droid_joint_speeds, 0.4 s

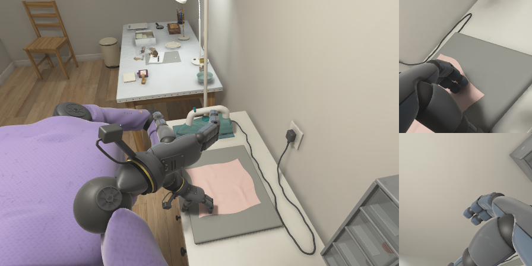R joints 95 34 -37 138 -125 80 -33, 382 -44 1377, 20 98 -5, 98 -20 -7, 83, tips 17 -11 104, 26 92 107, 7 92 107. L joints 64 35 -89 125 20 -84 81, 420 85 854, 2 0 -100, -98 18 -2, 81, tips 17 8 105, 26 -88 106, 7 -88 106. Torso joints 335. Camera 339 -396 1652, 14 74 -66, 98 -20 -1

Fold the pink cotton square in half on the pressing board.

[0.00, 0.00, 0.00, 0.00, 0.00, 0.00, 0.00, 0.00, 0.000, 0.000, 0.000, 0.000, 0.000, 0.000, 0.000, 0.000, 0.000, -0.03, -0.01, -0.01, -0.03, -0.04, 0.03, 0.00, 0.02, 0.000, 0.000, 0.000, 0.000, 0.000, 0.000, 0.000, 0.000, 0.000, 0.000]
